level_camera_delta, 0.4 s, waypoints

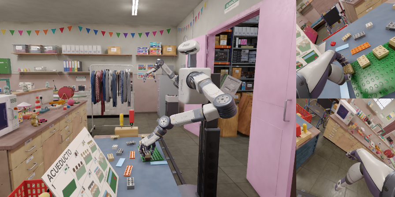R 19 71 1882, 0 100 0, -100 0 -7, 96, tips 15 -12 123, 21 106 124, 4 106 125, -13 107 122, -28 104 102. L -4 465 1010, -2 99 12, 98 0 20, 28, tips 15 -23 124, 23 -67 126, 6 -67 125, -10 -43 56, -22 -41 51. Base. Camera 522, 0 13 99, 100 0 0

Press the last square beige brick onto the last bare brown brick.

R500499500 L501467499500500500512t500504500i500493500m500493500r500502504l501503504 B500500500
